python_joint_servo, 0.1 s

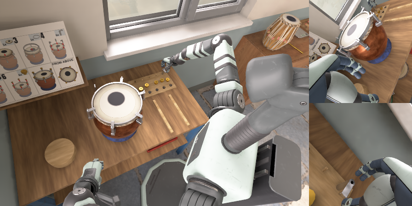R joints 128 63 -4 86 12 12 -31, 450 -585 79, 0 0 -100, 79 -61 0, 47, tips 13 9 105, 20 68 106, 5 69 106, -8 33 55. L joints 149 73 51 123 57 -29 -88, 397 241 323, -3 -1 -100, -51 86 0, 43, tips 13 -12 105, 20 -67 105, 5 -67 105, -8 -34 55. Torso joints 716. Base. Camera 246 316 1012, 13 -54 -83, -90 -42 13
right.servo_j([2.241, 1.100, -0.070, 1.502, 0.211, 0.206, -0.547])
right.gripper.move(0.047)
right.move_thumb(0.013, 0.009, 0.105)
right.move_index(0.020, 0.068, 0.106)
right.move_middle(0.005, 0.069, 0.106)
right.move_ring(-0.008, 0.033, 0.055)
left.servo_j([2.599, 1.275, 0.891, 2.149, 0.999, -0.504, -1.534])
left.gripper.move(0.043)
left.move_thumb(0.013, -0.012, 0.105)
left.move_index(0.020, -0.067, 0.105)
left.move_middle(0.005, -0.067, 0.105)
left.move_ring(-0.008, -0.034, 0.055)
torso.move(0.716)
base.move(0.000, 0.000, 0.000)

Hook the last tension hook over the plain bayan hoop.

right.servo_j([2.145, 1.097, -0.022, 1.466, 0.167, 0.212, -0.542])
right.gripper.move(0.037)
right.move_thumb(0.013, 0.014, 0.105)
right.move_index(0.020, 0.063, 0.106)
right.move_middle(0.005, 0.064, 0.106)
left.servo_j([2.600, 1.276, 0.891, 2.150, 1.000, -0.504, -1.535])
left.move_index(0.020, -0.068, 0.105)
left.move_middle(0.005, -0.068, 0.105)
left.move_ring(-0.008, -0.033, 0.055)
